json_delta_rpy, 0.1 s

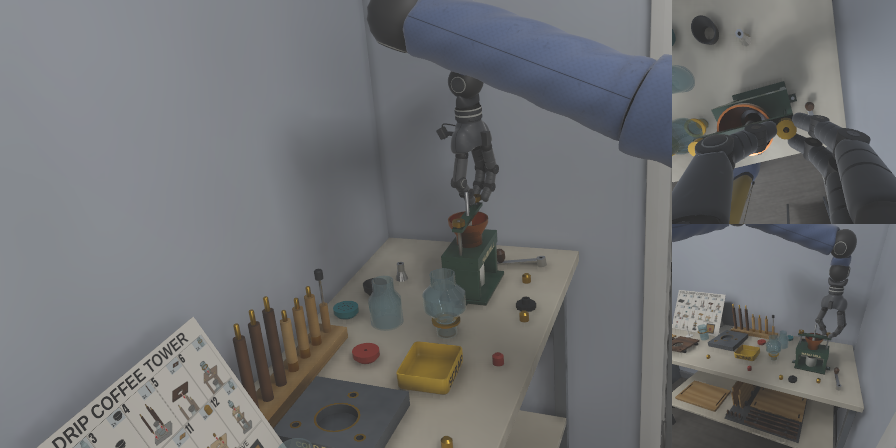R 372 -967 990, -2 0 -100, -65 -76 1, 16, tips 0 -20 176, 15 20 179, -15 16 178. Base. Camera 506 687 1620, 11 -92 -37, -99 -6 -13

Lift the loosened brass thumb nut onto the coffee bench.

{"arm": {"position": {"x": -0.5, "y": 0.0, "z": 1.2}, "grip": 0.01}}
